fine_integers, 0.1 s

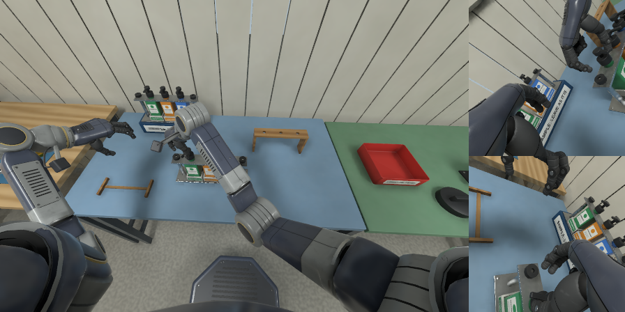R 486 223 178, 0 0 -100, 62 79 0, 47, tips 14 15 125, 23 77 125, 7 78 125, -10 40 66, -21 39 59. L 471 413 226, 34 -8 -94, -73 61 -31, 70, tips 15 -4 124, 24 -89 126, 6 -89 125, -10 -40 66, -21 -39 60. Base. Camera 108 6 662, 60 3 -80, 5 -100 0
48626,22294,17800,10257,29663,-31,4723,1409,1510,12464,2334,7715,12512,677,7751,12528,-974,4018,6603,-2131,3920,5884,47140,41255,22555,-12325,25687,-3150,7015,1518,-411,12435,2369,-8908,12565,647,-8945,12509,-968,-4039,6572,-2134,-3920,5961,0,0,0

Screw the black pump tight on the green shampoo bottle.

49666,24197,17836,9486,29930,-31,4662,1535,1568,12389,2332,7735,12514,671,7695,12536,-975,4017,6579,-2113,3927,5892,47151,41279,22544,-12326,25689,-3154,7035,1527,-433,12439,2374,-8913,12562,630,-8953,12480,-969,-4042,6587,-2075,-3920,5886,-5,-5,1
